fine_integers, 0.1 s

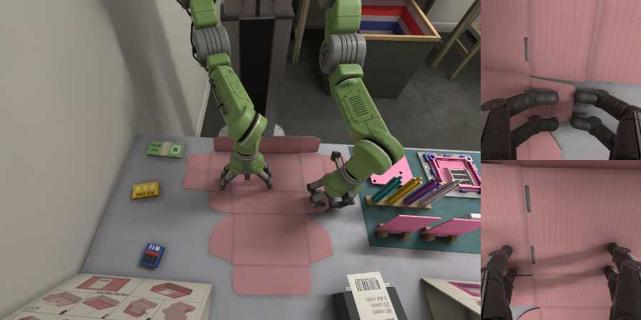R 521 -65 15, 1 1 -100, 1 100 1, 126, tips 18 -74 147, 18 72 147, -18 71 148, -18 -75 146. L 594 156 11, 1 -18 -98, 1 98 -18, 17, tips 18 23 128, 18 -10 123, -18 -10 123, -18 20 128. Base. Camera 864 -86 661, -55 1 -84, 3 100 -1
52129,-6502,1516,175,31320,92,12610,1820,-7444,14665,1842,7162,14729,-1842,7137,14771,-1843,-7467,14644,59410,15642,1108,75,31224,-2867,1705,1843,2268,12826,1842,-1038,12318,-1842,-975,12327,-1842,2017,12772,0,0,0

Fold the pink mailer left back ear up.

51684,-6529,189,15,31411,-33,11505,1728,-6725,14903,1842,6640,14916,-1842,7197,14792,-1842,-7092,14817,59190,14676,2054,40,31278,-3007,377,1843,1423,12622,1842,-764,12433,-1842,-709,12439,-1842,822,12316,3,-1,-1
